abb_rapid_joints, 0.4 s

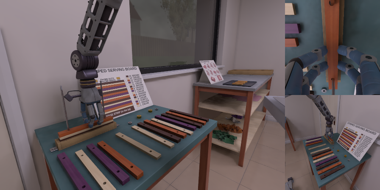R joints 3 60 80 0 39 13, 840 -39 897, 0 0 -100, 96 -29 0, 16, tips 18 -15 146, 18 16 146, -18 16 146, -18 -16 145. Torso joints 558. Base. Camera 385 331 1132, 48 -85 -23, -87 -49 -4
MoveAbsJ [3.4,60.4,80.4,-0.1,39.4,13.4], vmax, fine, tool0;
g_MoveTo 15.6;
Set_thumb [18.5,-15.3,145.7];
Set_index [18.4,16.4,145.5];
Set_middle [-18.4,15.9,145.7];
Set_ring [-18.4,-15.7,145.4];
Set_torso [558.4];
Set_base [0.0,0.0,0.0];

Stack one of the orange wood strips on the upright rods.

MoveAbsJ [3.4,60.5,80.3,-0.1,39.5,13.3], vmax, fine, tool0;
g_MoveTo 20.1;
Set_thumb [18.5,-17.9,145.6];
Set_index [18.4,18.9,145.8];
Set_middle [-18.4,18.5,146.0];
Set_ring [-18.4,-18.4,145.7];
Set_base [-0.1,-0.1,0.0];
